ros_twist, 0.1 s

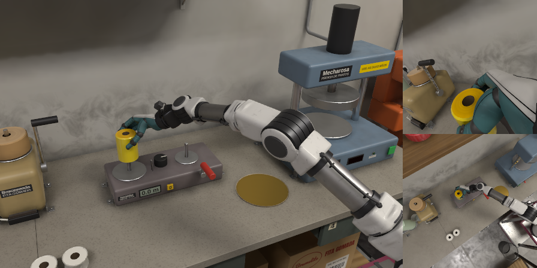R 780 -846 201, 77 11 -63, 15 -99 1, 59, tips 15 9 124, 21 82 125, 4 84 125, -13 84 121. Camera 979 225 834, -35 -79 -50, -91 40 1

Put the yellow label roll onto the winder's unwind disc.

twist: {linear: {x: 0.004, y: 0.000, z: -0.086}, angular: {x: 0.00, y: 0.00, z: 0.00}}
gripper: {position: 0.044}
thumb: {thumb_x: 0.000, thumb_y: 0.000, thumb_z: 0.000}
index: {index_x: 0.000, index_y: 0.000, index_z: 0.000}
middle: {middle_x: 0.000, middle_y: 0.000, middle_z: 0.000}
ring: {ring_x: 0.000, ring_y: 0.000, ring_z: 0.000}
